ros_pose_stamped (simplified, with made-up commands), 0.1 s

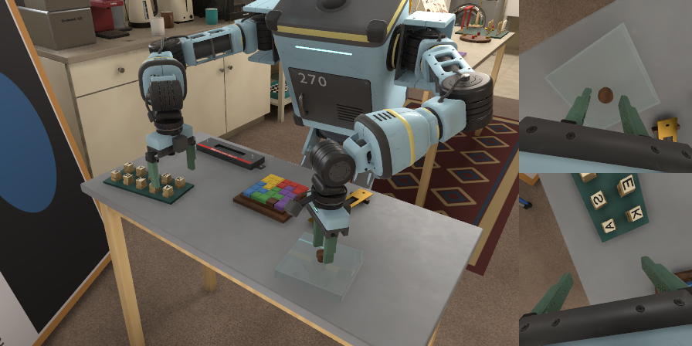R 591 -201 106, 0 -1 -100, -100 10 0, 110. L 602 226 56, 0 0 -100, -68 -74 0, 45. Base. Camera 1265 483 629, -74 -47 -49, -54 84 0
right_pose: {position: {x: 0.5908, y: -0.2014, z: 0.1060}, orientation: {x: 0.672, y: -0.740, z: 0.004, w: 0.002}}
right_gripper: {position: 0.1100}
left_pose: {position: {x: 0.6019, y: 0.2264, z: 0.0557}, orientation: {x: 0.932, y: -0.363, z: 0.000, w: 0.002}}
left_gripper: {position: 0.0449}
base: {forward: 0.0000, left: 0.0000, turn_left: 0.000}

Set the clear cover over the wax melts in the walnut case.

right_pose: {position: {x: 0.5905, y: -0.2012, z: 0.1063}, orientation: {x: 0.672, y: -0.740, z: 0.004, w: 0.002}}
left_pose: {position: {x: 0.6022, y: 0.2264, z: 0.0440}, orientation: {x: 0.932, y: -0.363, z: 0.001, w: 0.001}}
